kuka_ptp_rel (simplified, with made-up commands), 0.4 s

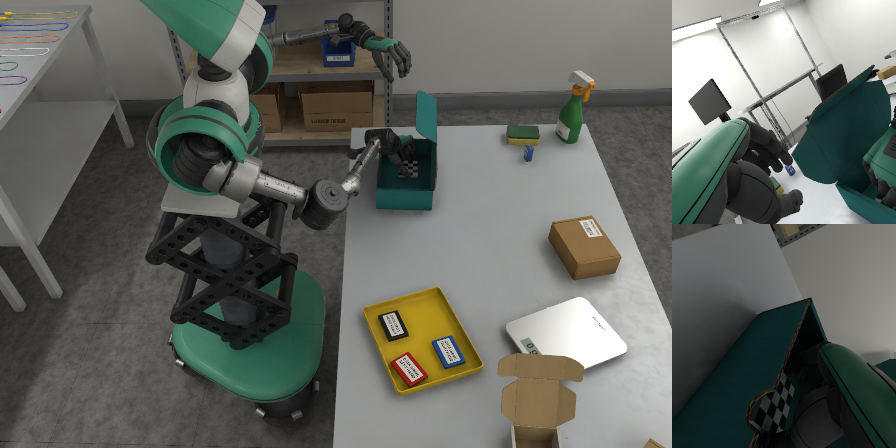R joints 65 1 -82 74 40 -44 -18, 510 205 770, 47 -3 -88, 5 100 0, 44, tips 15 7 125, 15 87 125, 6 45 63, -10 42 56, -22 41 51. L joints -23 61 38 108 -56 47 130, 476 377 977, 41 -44 -80, -70 40 -59, 28, tips 15 -25 125, 21 -68 125, 4 -68 126, -13 -69 121, -27 -71 109. Torso joints 225. Base. Camera 440 -1217 1917, -8 71 -70, 100 5 -6

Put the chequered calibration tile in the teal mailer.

R: PTP_REL {A1 0.10, A2 0.06, A3 0.11, A4 0.20, A5 0.08, A6 -0.21, A7 0.00}
R: GRIP(48.0)
R: SET_thumb({thumb_x -0.1, thumb_y -13.0, thumb_z 0.4})
R: SET_index({index_x -0.6, index_y 12.9, index_z 0.4})
L: GRIP(28.3)
